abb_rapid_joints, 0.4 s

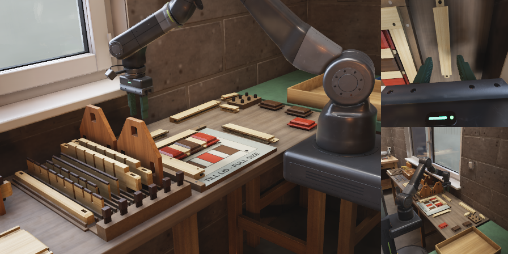R joints -24 57 61 0 62 -66, 664 195 907, 0 0 -100, 100 0 0, 47. Torso joints 484. Base. Camera -434 1043 1359, 67 -66 -35, -71 -70 -6
MoveAbsJ [-23.7,56.8,60.6,0.2,62.2,-66.2], vmax, fine, tool0;
g_MoveTo 46.9;
Set_torso [484.2];
Set_base [0.0,0.0,0.0];

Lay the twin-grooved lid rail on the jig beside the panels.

MoveAbsJ [-23.6,61.9,61.5,0.2,56.3,-66.3], vmax, fine, tool0;
